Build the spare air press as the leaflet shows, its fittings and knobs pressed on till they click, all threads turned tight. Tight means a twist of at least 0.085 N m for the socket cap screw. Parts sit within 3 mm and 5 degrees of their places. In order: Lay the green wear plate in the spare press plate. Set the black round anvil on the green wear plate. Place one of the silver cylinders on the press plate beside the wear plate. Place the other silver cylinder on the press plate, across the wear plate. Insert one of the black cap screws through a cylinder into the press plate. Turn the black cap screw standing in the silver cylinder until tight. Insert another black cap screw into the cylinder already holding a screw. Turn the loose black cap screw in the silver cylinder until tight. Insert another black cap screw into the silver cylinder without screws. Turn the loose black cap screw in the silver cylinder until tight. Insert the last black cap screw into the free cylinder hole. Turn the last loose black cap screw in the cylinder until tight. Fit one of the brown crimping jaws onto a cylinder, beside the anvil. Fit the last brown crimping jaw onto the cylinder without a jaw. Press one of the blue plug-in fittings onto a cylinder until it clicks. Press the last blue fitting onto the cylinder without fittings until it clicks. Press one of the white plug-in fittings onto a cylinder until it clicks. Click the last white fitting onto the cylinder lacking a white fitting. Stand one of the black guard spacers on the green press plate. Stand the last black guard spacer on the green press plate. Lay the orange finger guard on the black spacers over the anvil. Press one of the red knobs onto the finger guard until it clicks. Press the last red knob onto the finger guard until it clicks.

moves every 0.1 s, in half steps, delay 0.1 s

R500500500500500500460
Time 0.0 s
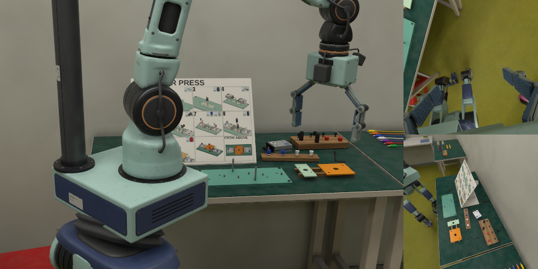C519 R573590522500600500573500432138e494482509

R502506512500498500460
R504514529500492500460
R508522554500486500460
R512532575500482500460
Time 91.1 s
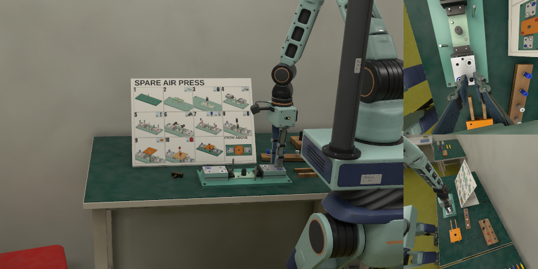C519 R565646621500600500462500592017e592494606

R500502500500384500500
R500504500500384500500
R502502501500388500500
R502502501500388500500
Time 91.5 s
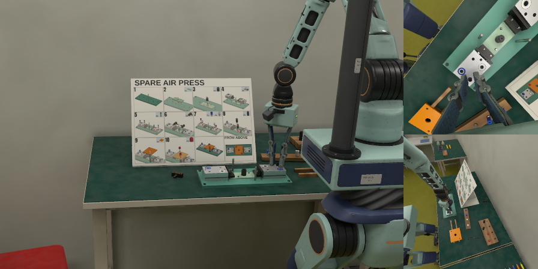C519 R565647621500600500402500519017e602497613

R500502500500386500500
R500500500500384500500
R502500501501408498484
R500500500500454500500
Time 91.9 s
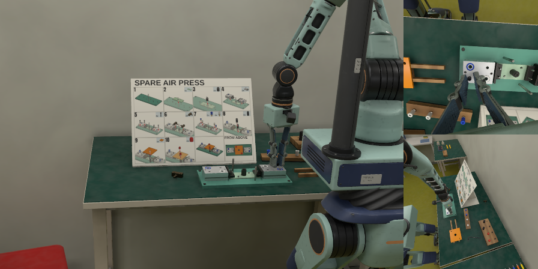C519 R565647621500600499416499445017e608500617

hold
hold
R497500497
hold
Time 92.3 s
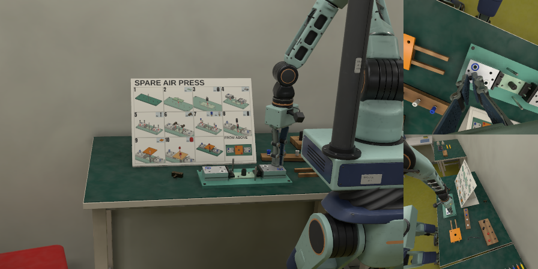C519 R565647621500600500430500429009e610501618

R497500497500522500500
R497500497500564500500
R497500497499596502500
R497500497499608502500
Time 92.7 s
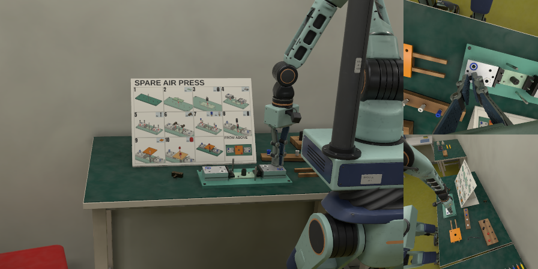C519 R565647621500600500416500446008e608500617

R495500496499612502500
R495500496500608500500
R493500495499610502500
R493500495499610502500
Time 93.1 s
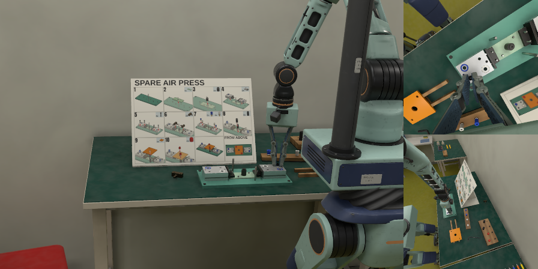C519 R566647621500600500403500523008e600497612

R493500495499610502500
R493500495499608502500
R492500494499608502500
R492500494499610502500
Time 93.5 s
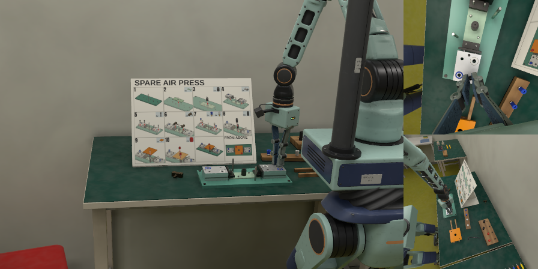C519 R566647621500600500451501587008e594494608

R492500494499610502500
R492500494499608502500
R492500494499610502500
R491500496499608502500
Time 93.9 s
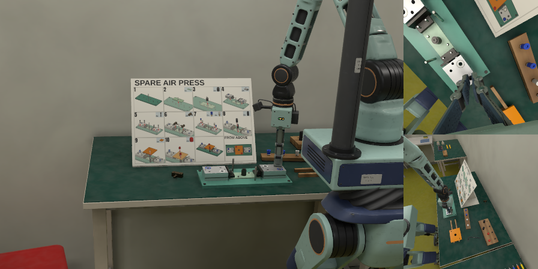C519 R566647621501600499530500595008e588493604

R491500496499610502500
R491500496499608502500
R491500496499610502500
R491500496499610502500
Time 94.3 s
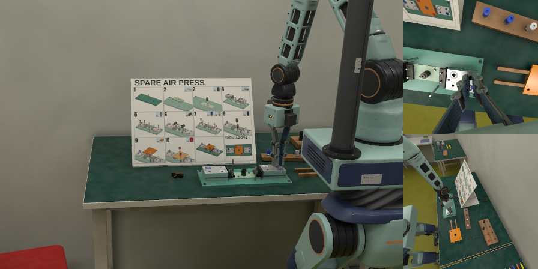C519 R566647621501600499590500544008e582493600

R491500496499610502500
R492500494499608502500
R492500494500610500500
R492500494500610500500
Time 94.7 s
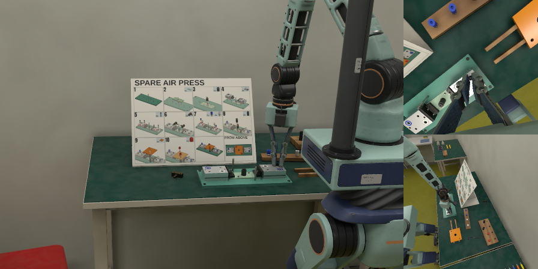C519 R566647621500600499594499465008e578493597

R492500494499588502500
R492500494499546502500
R492500494499514502500
hold
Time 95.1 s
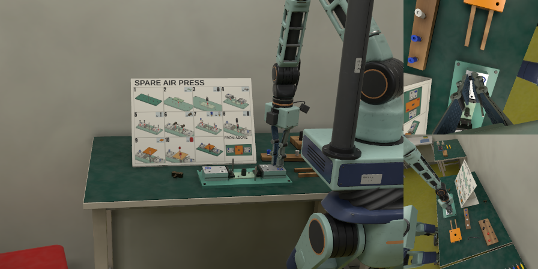C519 R566647622501600500558499418008e573494593

hold
R492500494499520502500
R492500494499538502500
R492500494499544502500
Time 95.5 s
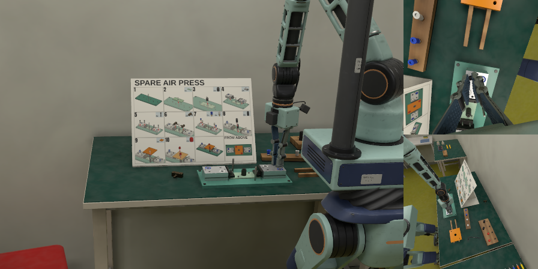C519 R566647622501600500552500415008e573494593

R492500492499546502500
R491500492499546502500
R491500492497544503500
R491500492497544503500
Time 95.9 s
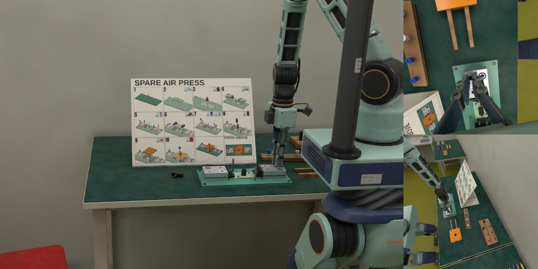C519 R566647622501600501522500402008e570494591

R491500492497544501500
R491500492497544501500
R491500492499544502500
R491500492499544502500
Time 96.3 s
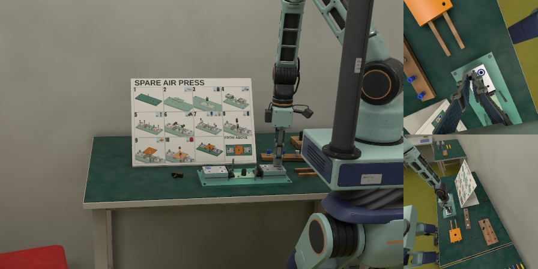C519 R566647622501600500489500401008e568495589

R491500490497544503500
R491500490497546503500
R491500490497546501500
R490500489497544501500
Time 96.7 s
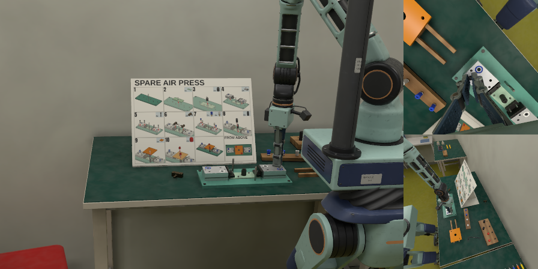C519 R566647622501600500458501409008e565496587

R490500489497544503500
R490500489497544503500
R490500489497546501500
R490500489497544501500
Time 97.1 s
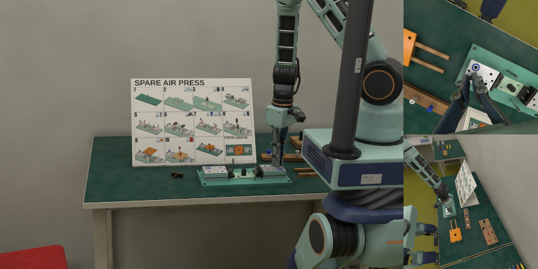C519 R566647622501600500431501428008e562497585

R490500489497544503500
R488500486497544503500
R488500486497544503500
R488500486497544503500
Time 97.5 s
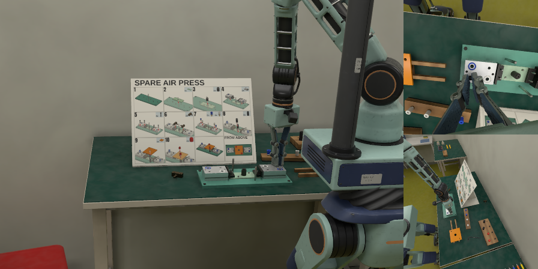C519 R566647622501600500410501457008e559498582

R488500486497544503500
R488500486497544503500
R488500486497544503500
R487500486497546503500
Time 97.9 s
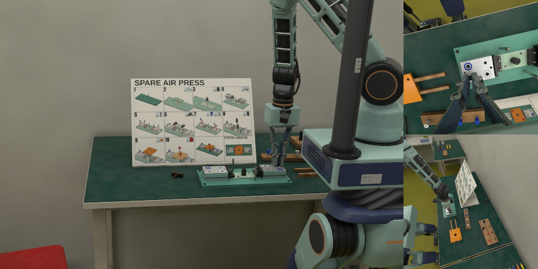C519 R566647622501600501401501485008e557499581

R487500486497542503500
R486500487497526503500
hold
hold
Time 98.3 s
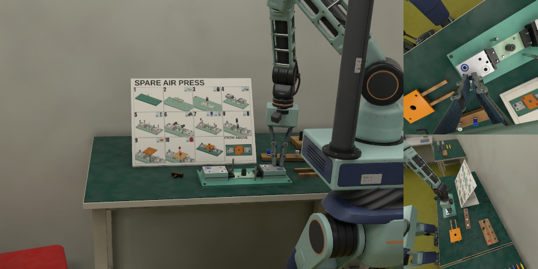C519 R566647622501600501401501512008e555501579

R498500499500500500500
hold
hold
hold
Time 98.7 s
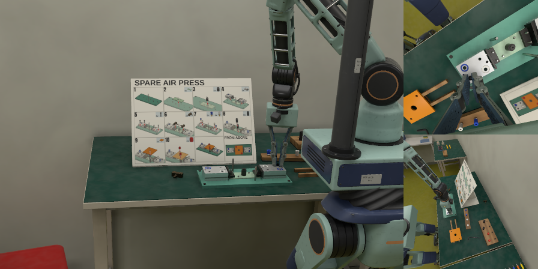C519 R566647622502600501401501512008e555501579

R500500500500500500500
hold
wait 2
R500500500500500500510
R500500500500500500508
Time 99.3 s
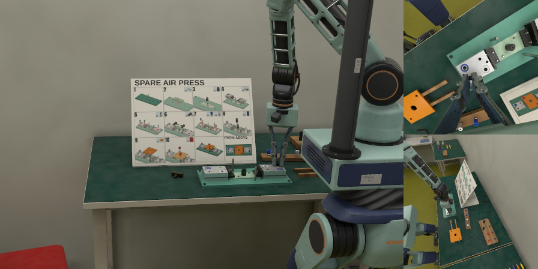C519 R566647622501600501401501512008e555501579

hold
hold
hold
R495500496497472503500
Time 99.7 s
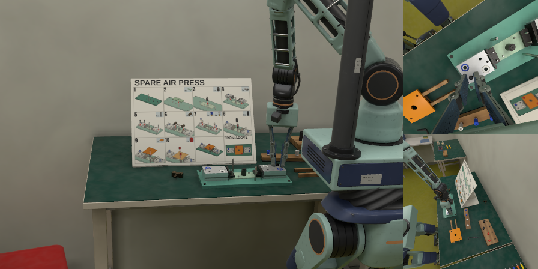C519 R567647622501600501401501512016e555500579

R489498491497424503500
R488496493499394502500
R493496495502386501500
R492496499501386503500
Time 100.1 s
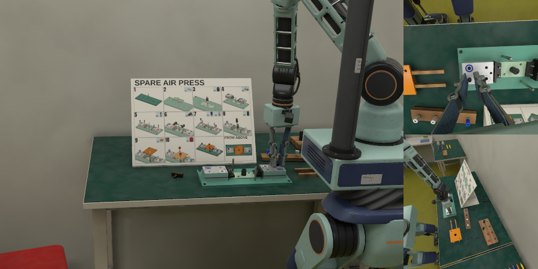C519 R566647621501600500411501454017e559498582

R490498498499384502500
R493498497499384502500
R495500496499382502500
R498500495499380502500
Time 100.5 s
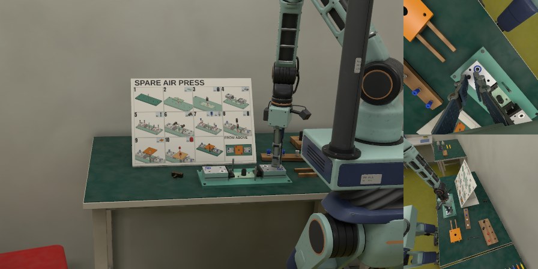C519 R565646621501600500479500402016e566495587

R497502497497384501500
R498502499500386500500
R499502502500384500500
R502500501500384500500
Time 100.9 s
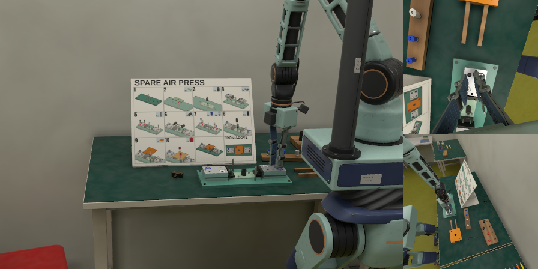C519 R565647620500600500562500422016e573494592

R502500501499384502484
R502500501499416502500
R498500504500464500500
R493498506502492501500
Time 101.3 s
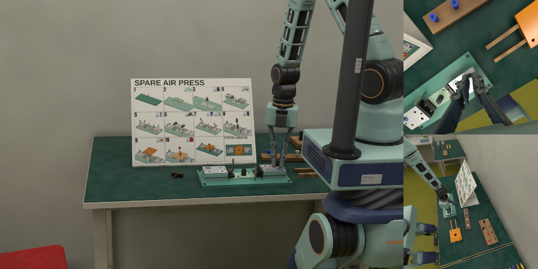C519 R566647620500600499598500482009e579493597

hold
hold
hold
hold
R491498505502520501500
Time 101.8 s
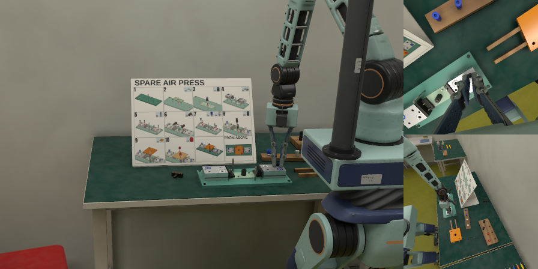C519 R566647620501600499599499484008e579493597

R491498505502538501500
R491498505501544503500
R491498505501544503500
R492498503502544501500
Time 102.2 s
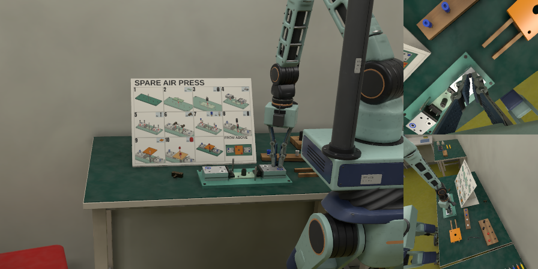C519 R565647620501600499593499463008e577493596

R492498503502546501500
R494498504502546501500
R494498504501544503500
R495498502501544503500
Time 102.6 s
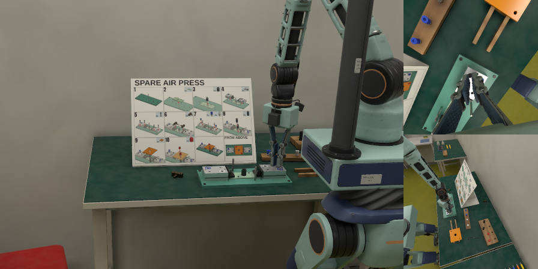C519 R565647620501600499576499435008e575493594

R495498502500546500500
R495498502500546500500
R496498500500546500500
R496498500500546500500
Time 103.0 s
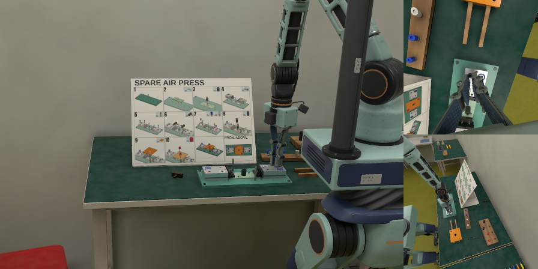C519 R565647621500600499552499415008e573494593

R496498500500546500500
R496498498500546500500
R496498498500544500500
R496498498499546502500
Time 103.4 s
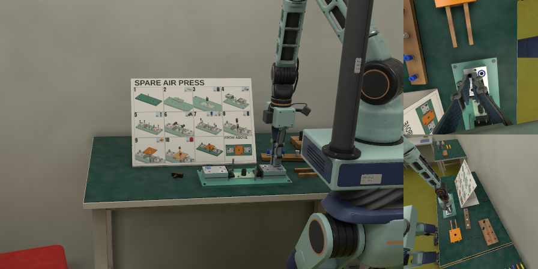C519 R565647621500600499522499402008e570494591

R497498497499546502500
R497500497498544499500
R496500494498546499500
R496500494497546501500
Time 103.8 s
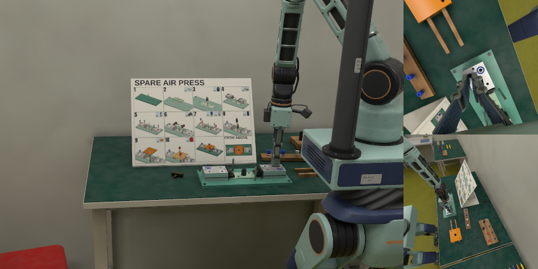C519 R565647622500600500490500401008e568495589

R496500494497544501500
R497500492497546501500
R497500492498544499500
R495500491498532499500
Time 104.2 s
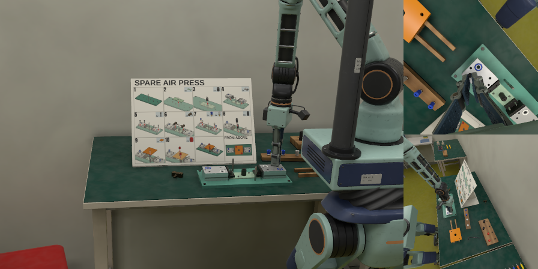C519 R565647623500600500458500409008e565496587

R496500489497522501500
R496500489497518501500
R496500489497518501500
R494500489497518501500
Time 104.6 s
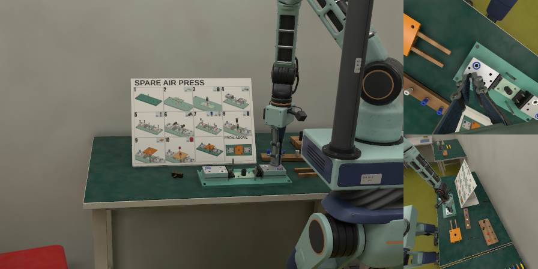C519 R565647623501600501442501419008e563497586

R494500489497516501500
R494500489497516503500
R494500489497516503500
R494500489496518500500
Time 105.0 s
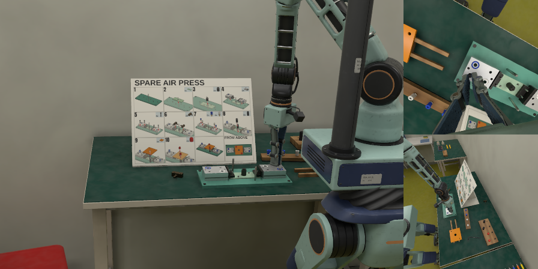C519 R565647623501600501434501424008e563497585

R494500489496518500500
R494500489497516501500
R498500499500496500500
hold
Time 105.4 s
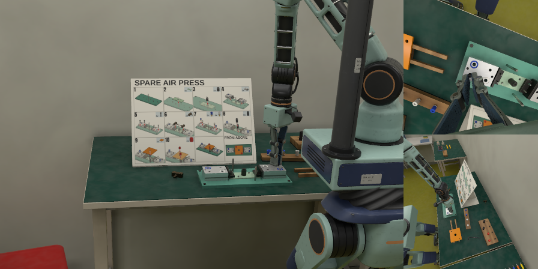C519 R565647623501600501427501432008e562497584

hold
hold
hold
R501500498500516500500
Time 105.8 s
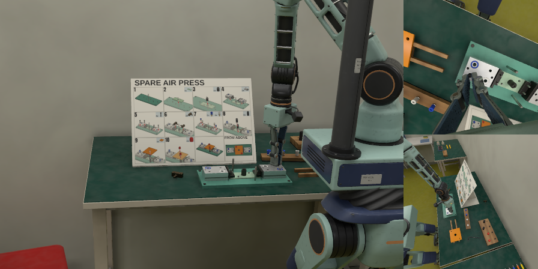C519 R565647623501600501430501429008e562497585

R501500498500528500500
R501500498500532500500
R501500498500532500500
R501500498500522500500
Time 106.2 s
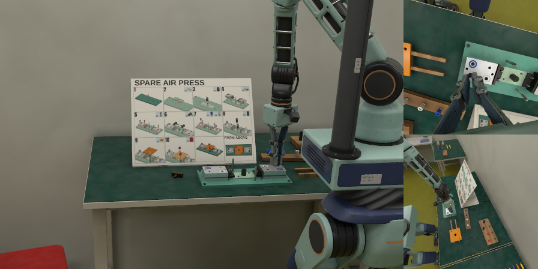C519 R565647623501600501418502442008e561498584

hold
hold
R501500498499504502510
R501500498499502502509
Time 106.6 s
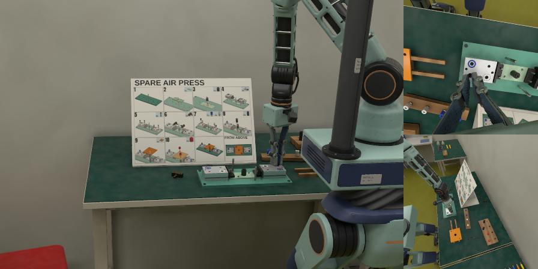C519 R565647623501600501415502447008e560498583

hold
hold
R500496500
R500478500
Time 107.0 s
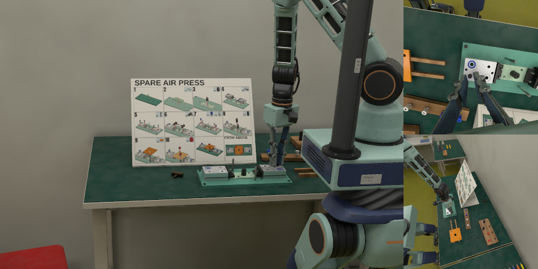C519 R566647623501600501415501448017e560498584

R504460506501496498500
R520454535501476498500
R537458566498454499507
R552474592498438499500
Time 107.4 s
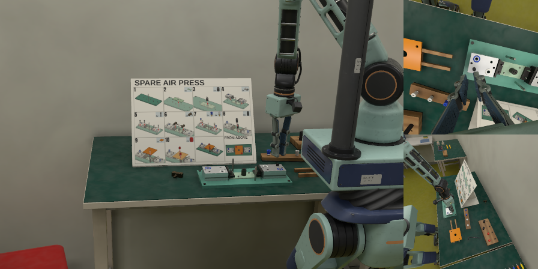C519 R568638628501600501422501437017e563494580

R557490601500430500500
R559496606501426498500
R560498604501426498500
R559498601500426500500
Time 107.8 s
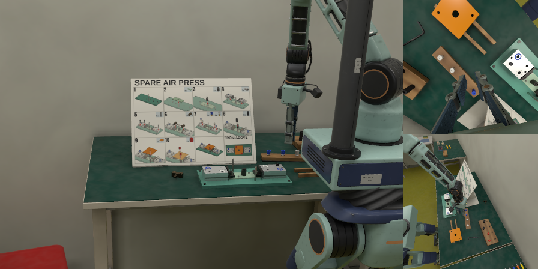C519 R581636650501600500465500406024e572496595

R560498604502426501500
R560498604503426499500
R559496606503424499500
R558496603502426501500
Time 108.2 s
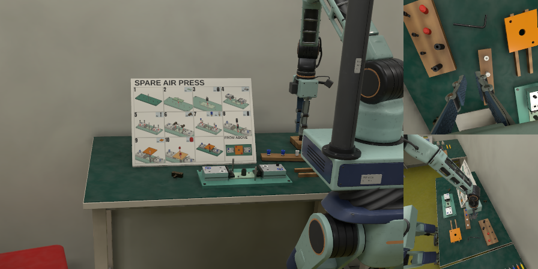C519 R594636673501600500522500402024e582501611

R558498603502426501500
R556498598501430498500
R550500587501438498500
R535512561502456501500
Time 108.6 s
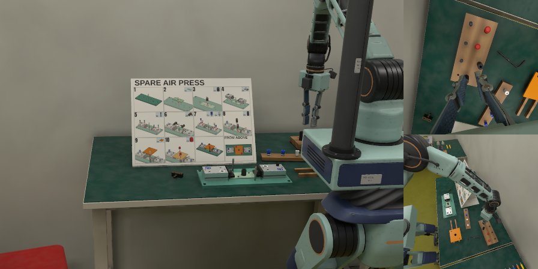C519 R606635695501600500569499428024e594510624

R517524531502478501500
R504518511503492499500
R498506504
R500500500502500501500
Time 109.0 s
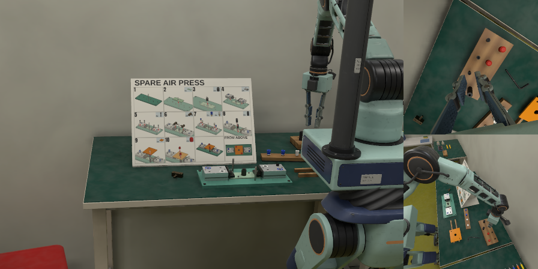C519 R610639701501600500580499440024e599517630

R500500500
hold
R498504499
R497520503
